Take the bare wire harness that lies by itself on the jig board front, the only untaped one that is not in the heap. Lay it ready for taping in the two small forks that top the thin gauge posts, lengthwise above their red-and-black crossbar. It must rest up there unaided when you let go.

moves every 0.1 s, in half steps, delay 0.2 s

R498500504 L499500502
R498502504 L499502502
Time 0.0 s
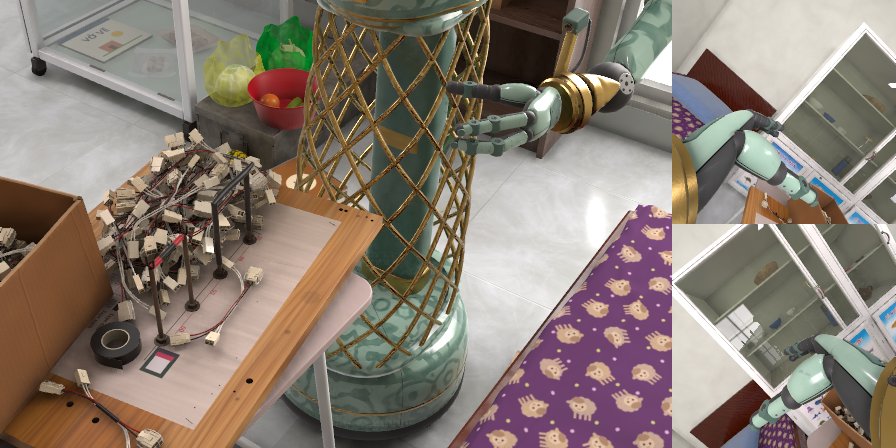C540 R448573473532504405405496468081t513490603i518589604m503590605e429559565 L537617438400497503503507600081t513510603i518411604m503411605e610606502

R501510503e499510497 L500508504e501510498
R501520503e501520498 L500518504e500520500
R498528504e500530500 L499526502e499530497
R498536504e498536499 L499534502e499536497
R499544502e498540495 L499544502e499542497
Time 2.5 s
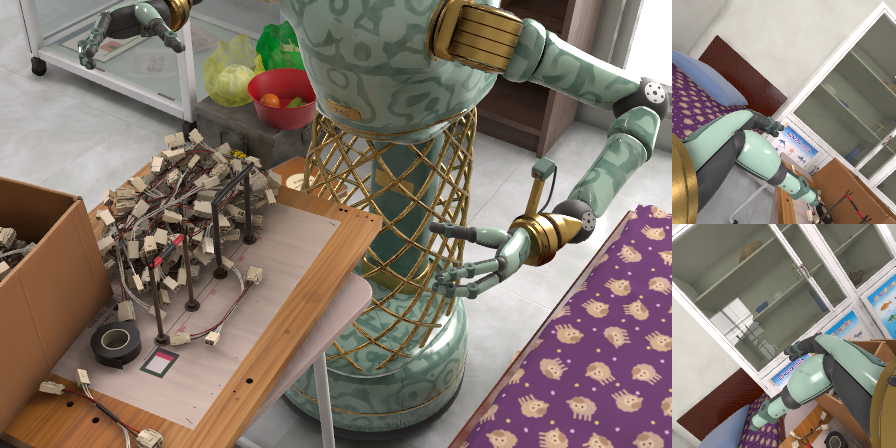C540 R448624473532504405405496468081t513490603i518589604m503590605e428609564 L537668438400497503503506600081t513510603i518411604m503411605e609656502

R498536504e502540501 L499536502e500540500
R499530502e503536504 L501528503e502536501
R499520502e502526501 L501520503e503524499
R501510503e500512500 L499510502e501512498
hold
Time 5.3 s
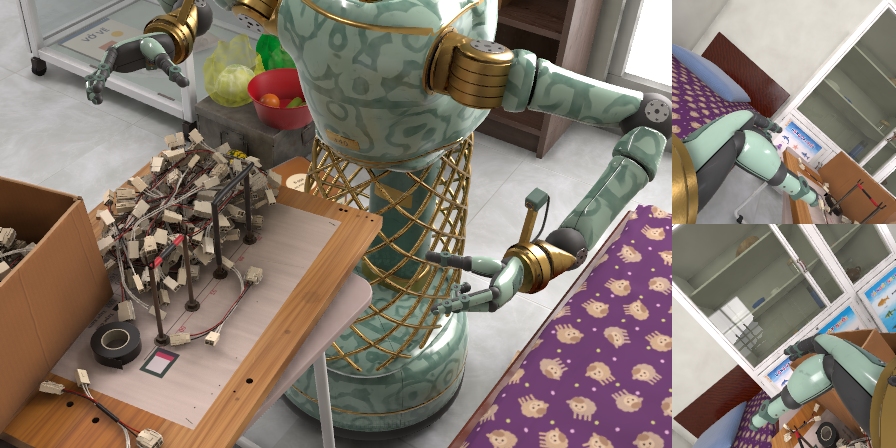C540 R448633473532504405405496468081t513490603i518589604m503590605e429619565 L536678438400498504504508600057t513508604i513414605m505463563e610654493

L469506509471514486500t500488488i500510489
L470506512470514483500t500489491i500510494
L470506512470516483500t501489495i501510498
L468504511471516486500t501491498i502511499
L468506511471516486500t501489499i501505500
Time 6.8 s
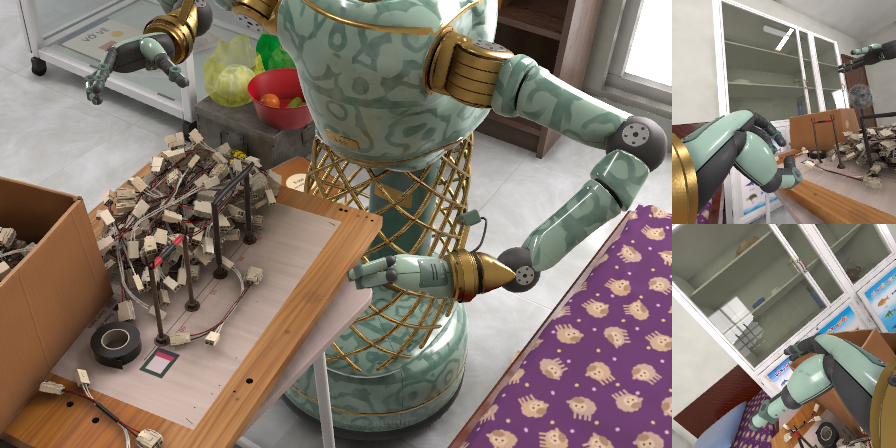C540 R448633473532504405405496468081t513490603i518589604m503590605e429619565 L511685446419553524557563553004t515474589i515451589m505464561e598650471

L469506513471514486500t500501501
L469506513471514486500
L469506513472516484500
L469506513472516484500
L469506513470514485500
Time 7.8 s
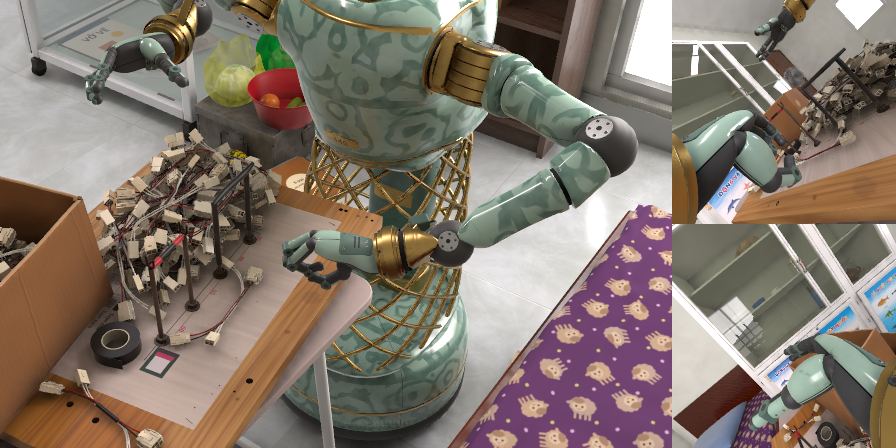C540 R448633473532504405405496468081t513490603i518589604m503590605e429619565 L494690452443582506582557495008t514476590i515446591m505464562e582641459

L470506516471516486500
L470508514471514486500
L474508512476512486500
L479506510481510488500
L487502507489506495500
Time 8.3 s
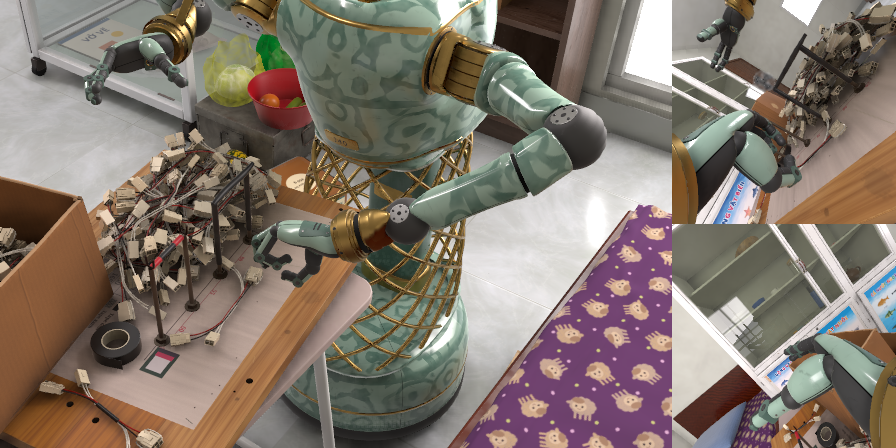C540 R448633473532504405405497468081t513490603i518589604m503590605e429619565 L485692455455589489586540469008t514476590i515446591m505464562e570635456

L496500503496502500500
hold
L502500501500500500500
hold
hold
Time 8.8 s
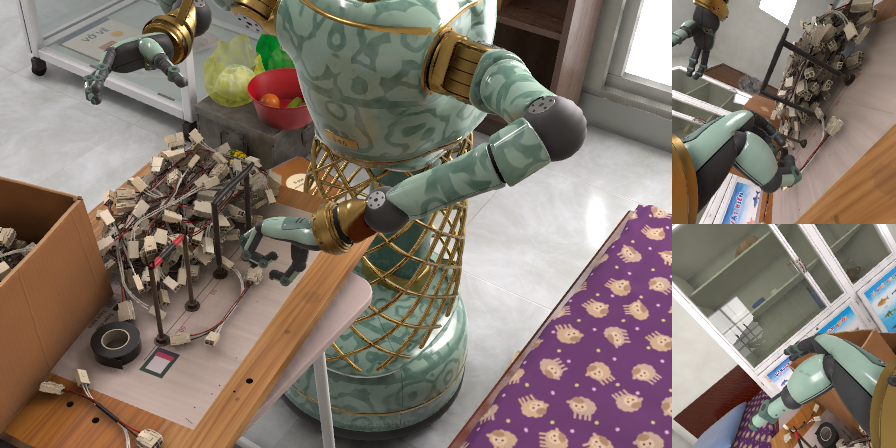C540 R448633473532504405405496468081t513490603i518589604m503590605e429619565 L483693456458589484586534463008t514476590i515446591m505464562e567633456

L490510502504502488500
L479522498508504475500
L470528496511504470500
L469528496512502468500
L470528496511502470500
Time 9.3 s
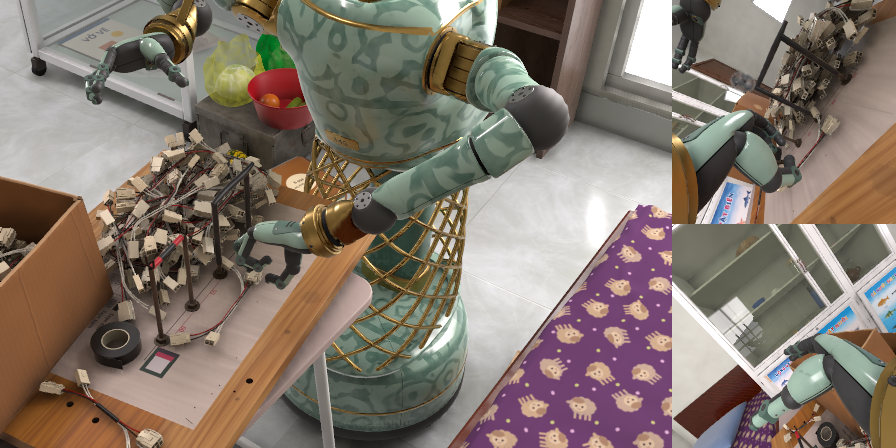C540 R448633473532504405405496468081t513490603i518589604m503590605e429619565 L480696456469594489589525462008t514476590i515446591m505464562e553627457

L472526497510504471500
L480528499507504477500
L489530499506502483500
L496528500504500488500
L499524502501500494500
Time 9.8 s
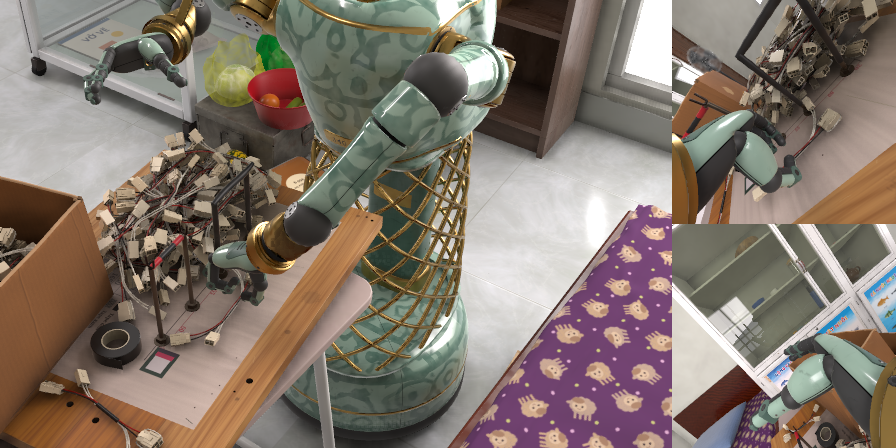C540 R448633473532504405405497468081t513490603i518589604m503590605e429619565 L473705455495600498592504461008t514476590i515446591m505464562e530626463

L502514501
L503504499500500500500
hold
L504500502
L504500502500500500500
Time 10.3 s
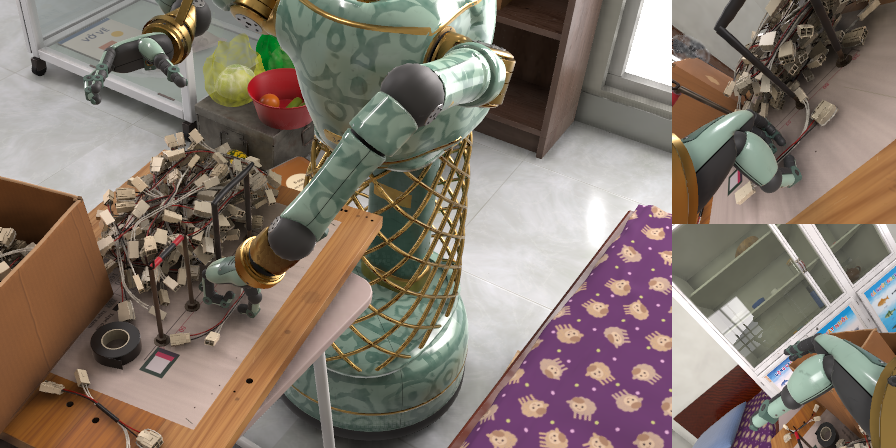C540 R448633473532504405405497468081t513490603i518589604m503590605e429619565 L473709455500600500592500461008t514476590i515446591m505464562e528629463

L502500501
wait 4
L504500502
hold
L504498502
hold
hold
hold
Lt500495500i500505500
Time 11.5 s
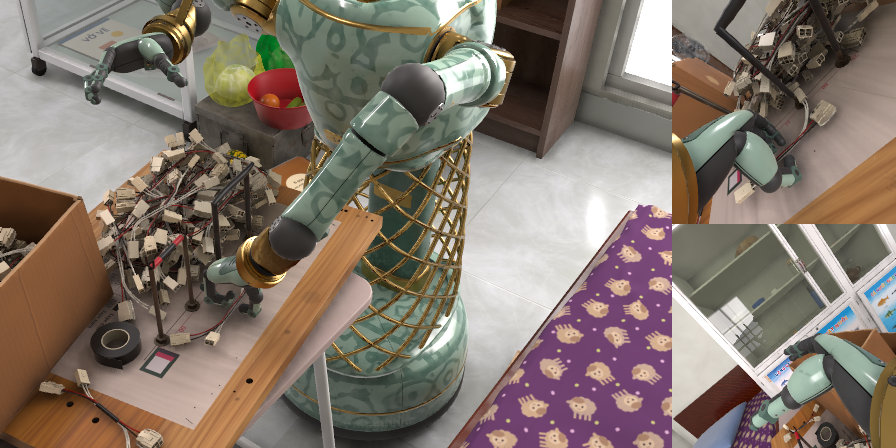C540 R448633473532504405405497468081t513490603i518589604m503590605e429619565 L473709455500600500592500461008t514476590i515446591m505464562e528628463

L500502500
hold
Li500505500
hold
Lt500498500i500505500
Lt500497500i501505500
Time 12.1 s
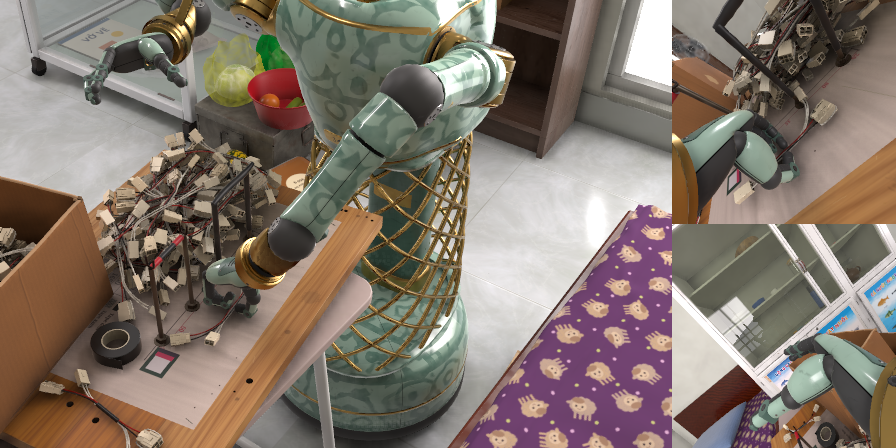C540 R448633473532504405405497468081t513490603i518589604m503590605e429619565 L473709455500600500592500461000t514471590i515453592m505464562e528629463

Lt500496500
Lt500500499i500501499
Lt501498498i501503498m500500499
Lt501496497i501505496m500500497
Lt501494497
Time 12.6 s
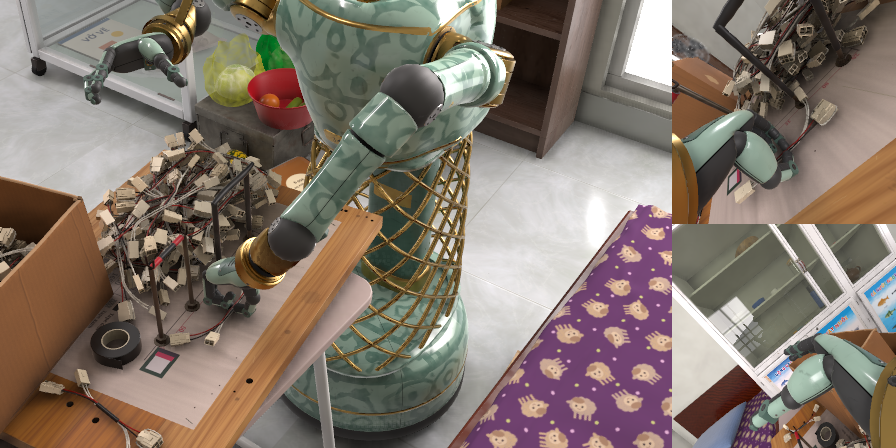C540 R448633473532504405405497468081t513490603i518589604m503590605e429619565 L473709455500600500592500461000t514470590i516456592m505464562e528629463

Lt501494497i501505497m500500497
Lm500500497
hold
Lm500500497
hold
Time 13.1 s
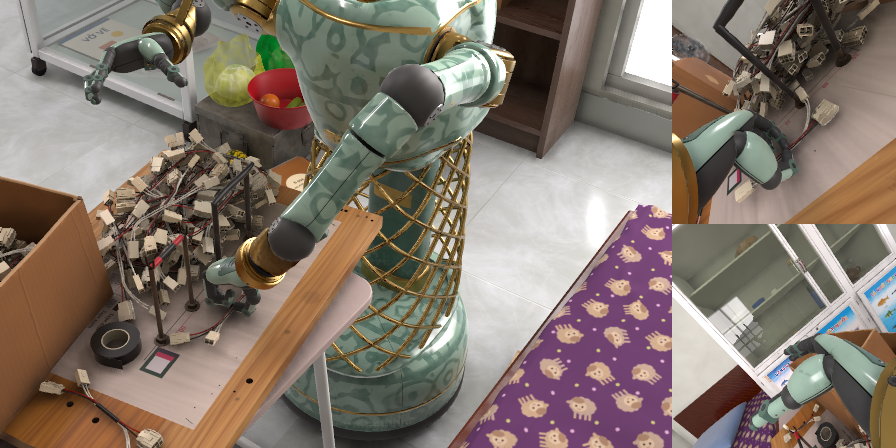C540 R448633473532504405405497468081t513490603i518589604m503590605e429619565 L473709455500600500592500461000t515468589i517457591m505464557e528629463

L504498502m500500497
L510484498
L519466494502502501500m500499498
L529450492506502510500t501495498
L538440490511502519500
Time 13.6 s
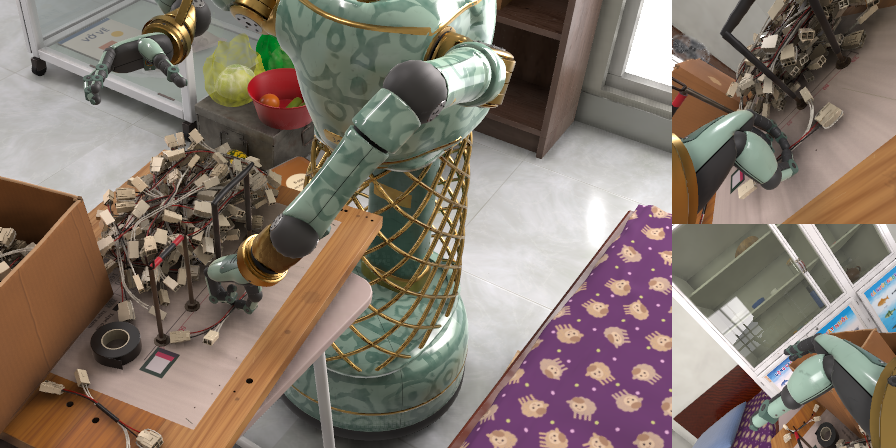C540 R448633473532504405405497468081t513490603i518589604m503590605e429619565 L475705454500600500592500460000t515468590i518457591m505463554e530626464

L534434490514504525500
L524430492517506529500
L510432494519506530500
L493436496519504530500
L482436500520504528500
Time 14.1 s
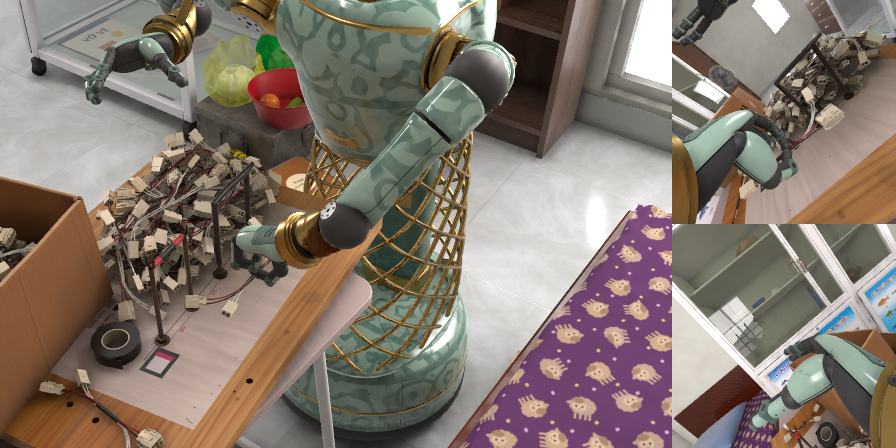C540 R448633473532504405405496468081t513490603i518589604m503590605e429619565 L481687452477596515587528459000t515468590i517457591m505463553e547622459

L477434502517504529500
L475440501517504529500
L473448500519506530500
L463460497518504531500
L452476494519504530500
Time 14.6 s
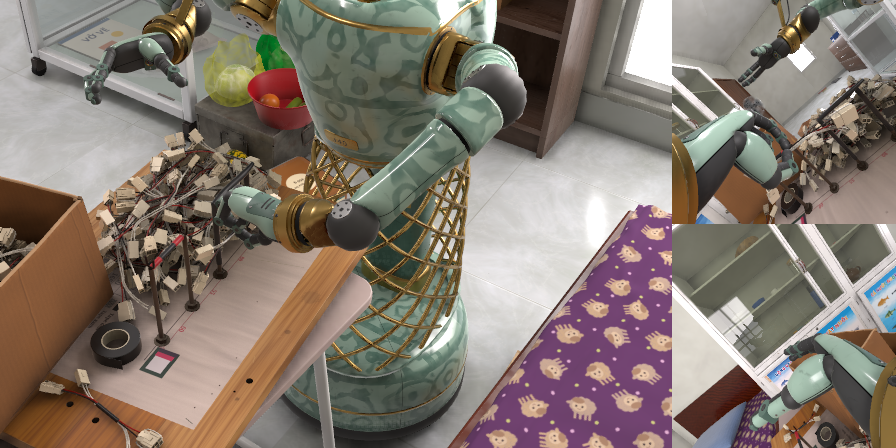C540 R448633473532504405405497468081t513490603i518589604m503590605e429619565 L473669452453582533574557463000t515468590i518457591m505463553e549627457

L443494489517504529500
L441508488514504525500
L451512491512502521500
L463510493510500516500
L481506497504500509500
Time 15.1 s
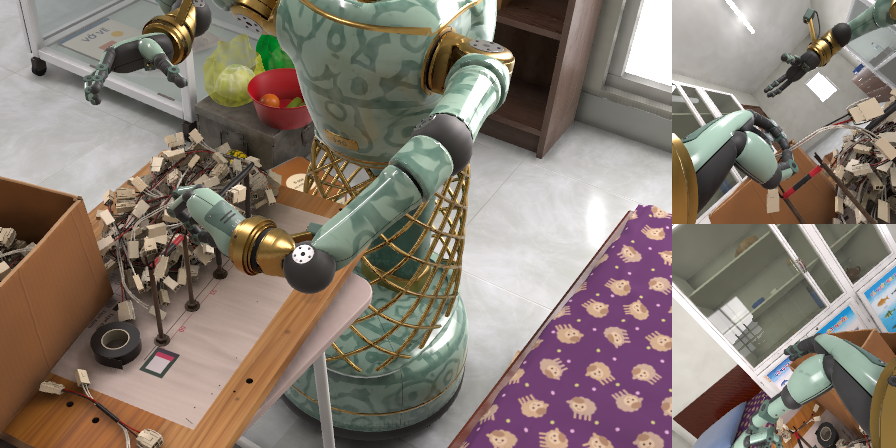C540 R448634473532504405405497468081t513490603i518589604m503590605e429619565 L457667450437562547556578471000t515468590i517457591m505463553e533645457

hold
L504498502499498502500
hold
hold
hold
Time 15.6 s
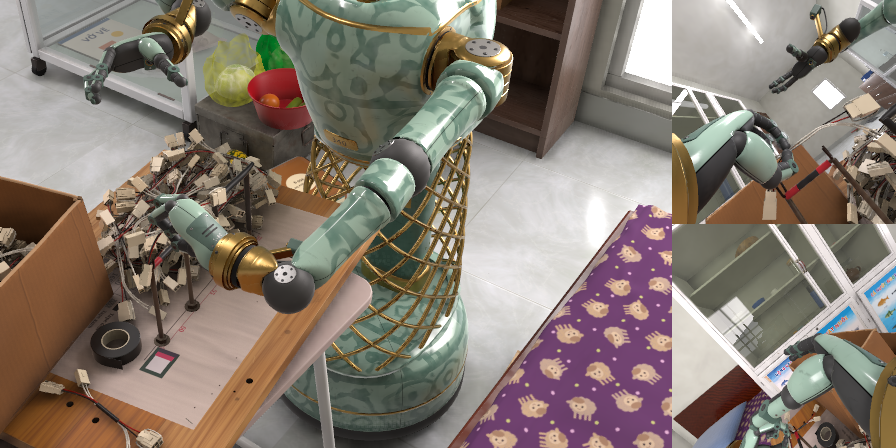C540 R448633473532504405405497468081t513490603i518589604m503590605e429619565 L454668449435559548552581473000t515468590i517457591m505463553e526653461

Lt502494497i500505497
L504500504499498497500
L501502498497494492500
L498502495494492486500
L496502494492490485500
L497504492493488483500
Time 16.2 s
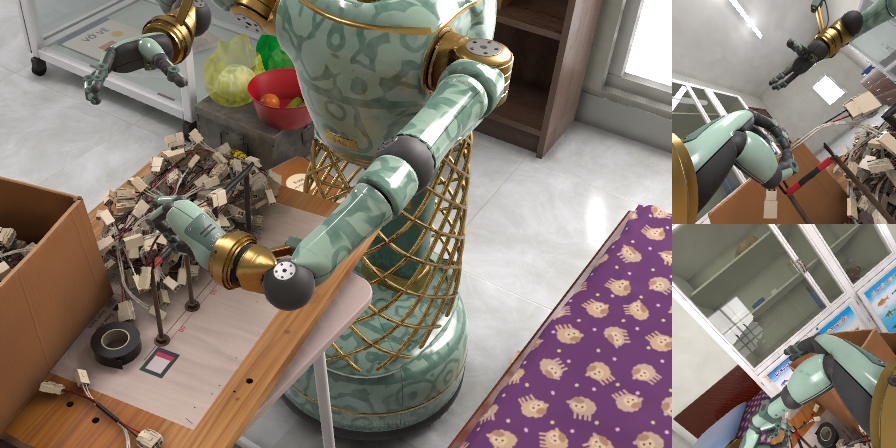C540 R448633473532504405405497468081t513490603i518589604m503590605e429619565 L453669447437564544558577473000t516468590i518457591m505463553e527650460

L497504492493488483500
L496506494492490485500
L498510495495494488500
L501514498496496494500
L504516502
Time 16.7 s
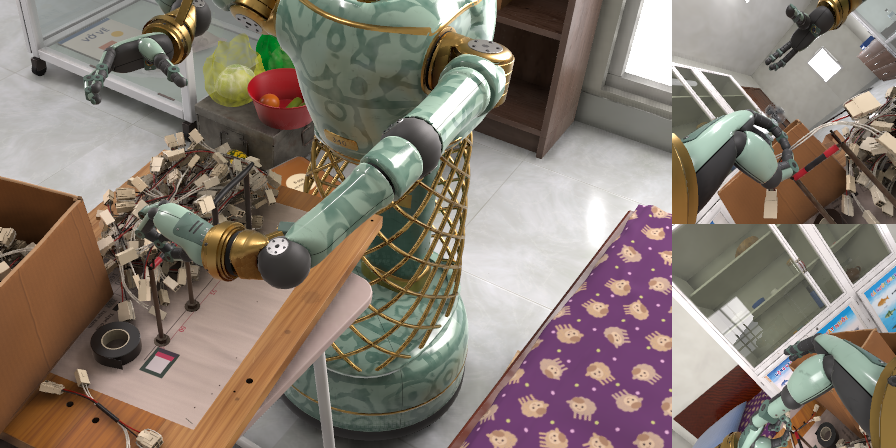C540 R448633473532504405405497468081t513490603i518589604m503590605e429619565 L452671444443575534571565474000t516468590i518457591m505463553e528645460

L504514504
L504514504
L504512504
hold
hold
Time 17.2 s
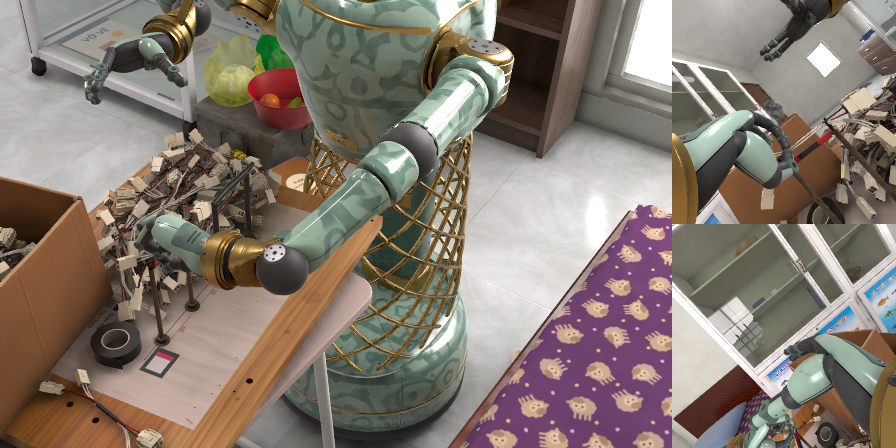C540 R448633473532504405405497468081t513490603i518589604m503590605e429619565 L451675444444576533572565474000t516468590i518457591m505463553e527647460

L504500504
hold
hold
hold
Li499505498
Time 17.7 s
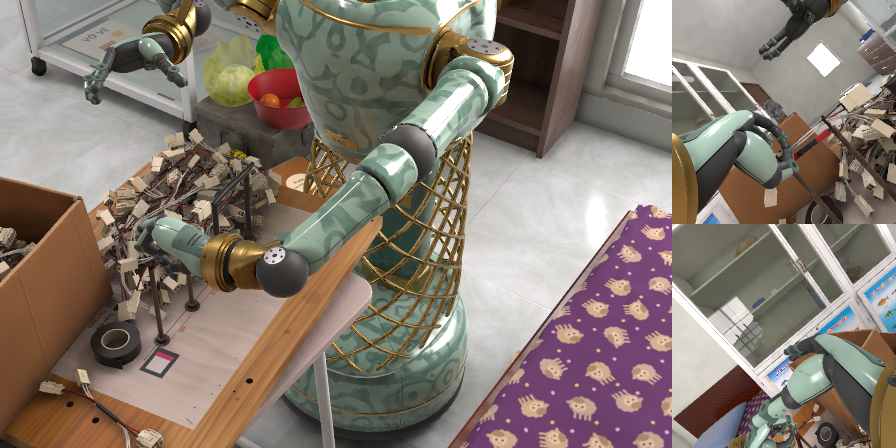C540 R448633473532504405405497468081t513490603i518589604m503590605e429619565 L451675444444576533572565474000t516468590i518457591m505463553e527647460

Lt501498499i500502499
Lt500501500i500499500
Lt500502500i501498500
Lt500504500i500497500
Lt500505500i501496500
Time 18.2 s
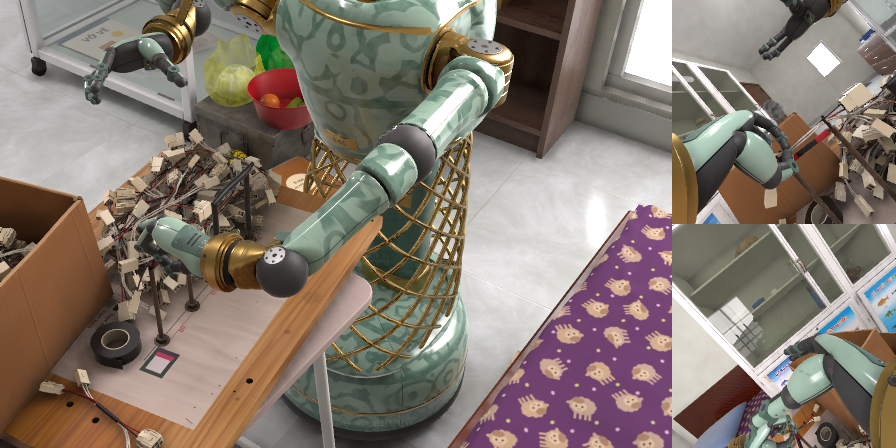C540 R448633473532504405405497468081t513490603i518589604m503590605e429619565 L451675444444576533572564474000t515469590i518456591m505463553e527647460

Lt500507500i500490500m500501503
Lt499504500i498491500m500500505
Li498494501m500500505
Li497498501m500500505
Lm500500504
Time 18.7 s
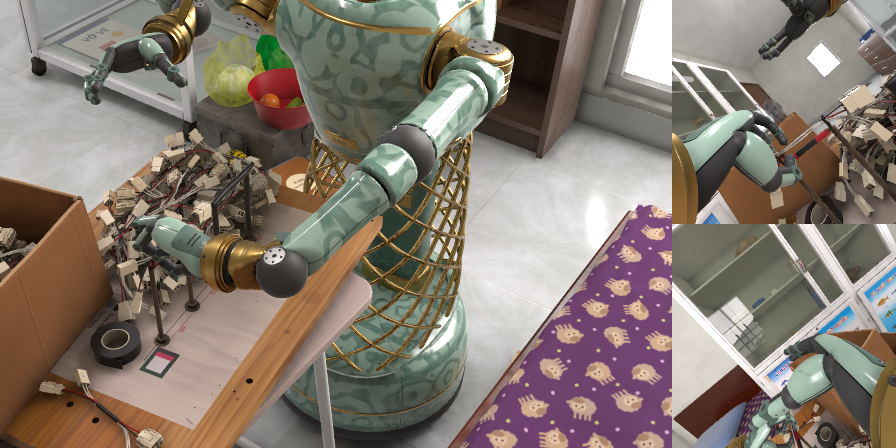C540 R448633473532504405405497468081t513490603i518589604m503590605e429619565 L451675444444576533572564474009t515475590i517446591m505463557e527647460

L513484500m500500503
L525464495m500500502
L542456492492498498500
L558454495482496496500
L565454499478494496500
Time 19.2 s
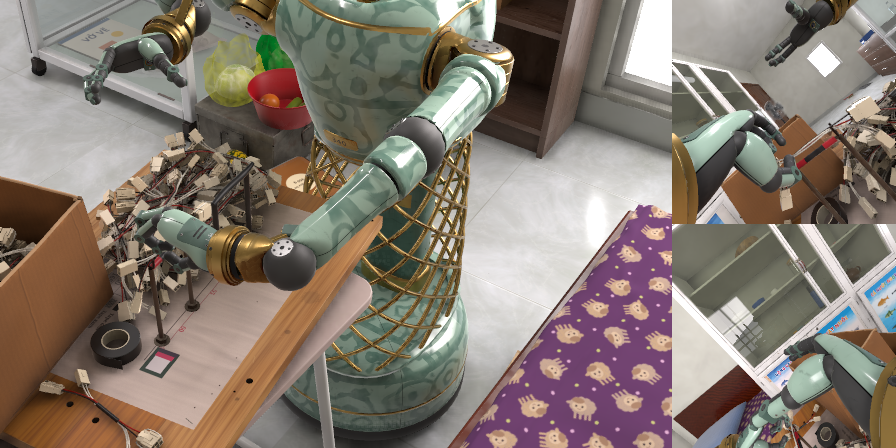C540 R448633473532504405405497468081t513490603i518589604m503590605e429619565 L456669442444577530572563473009t514476590i515445592m505463562e533639458

L570456499475494496500
L563460500477496497500e557442515
L548470502481496497500
L530482502488498496500
L515492501495500497500
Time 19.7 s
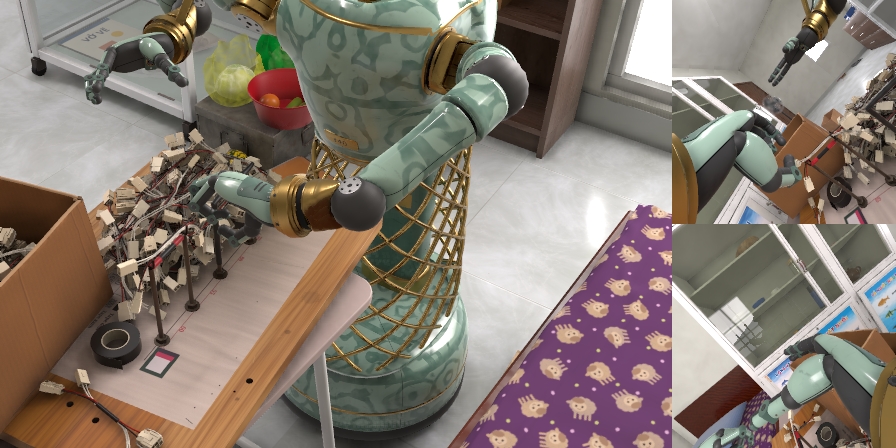C540 R448633473532504405405496468081t513490603i518589604m503590605e429619565 L472658440445583510576554464009t514476590i515445592m505463562e552620460

hold
hold
hold
hold
hold
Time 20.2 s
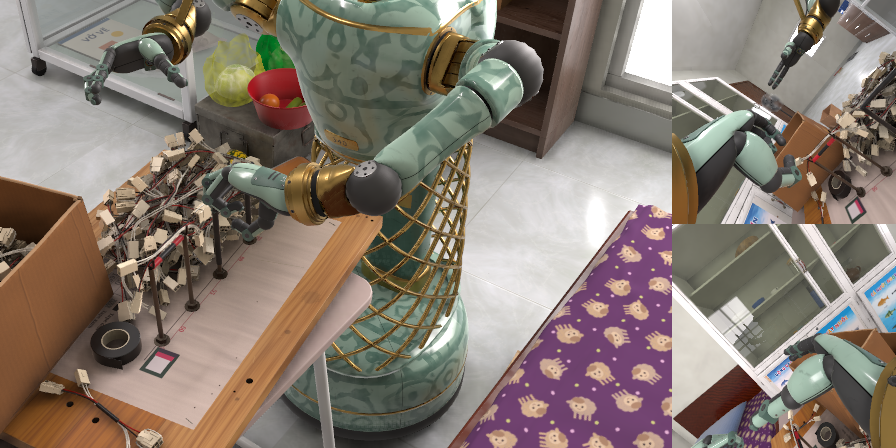C540 R448633473532504405405497468081t513490603i518589604m503590605e429619565 L474657440446584508576553463009t514476590i515445592m505463562e554619460

hold
hold
hold
hold
hold
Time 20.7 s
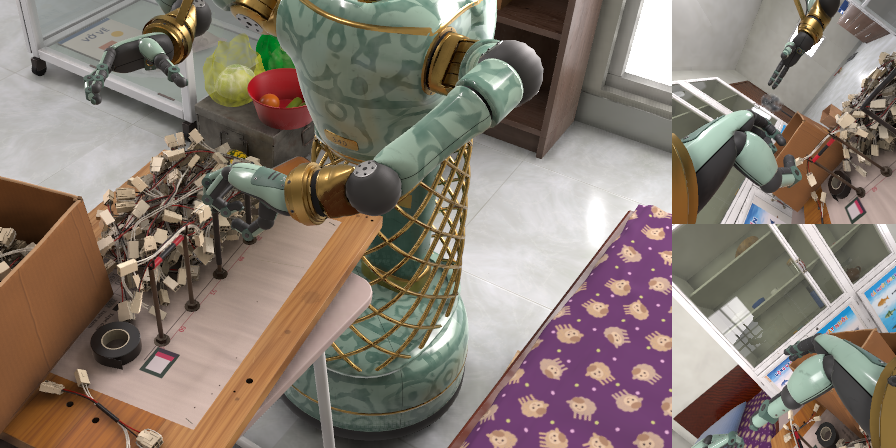C540 R448633473532504405405497468081t513490603i518589604m503590605e429619565 L474657440446584508576553463009t514476590i515445592m505463562e554619460

done
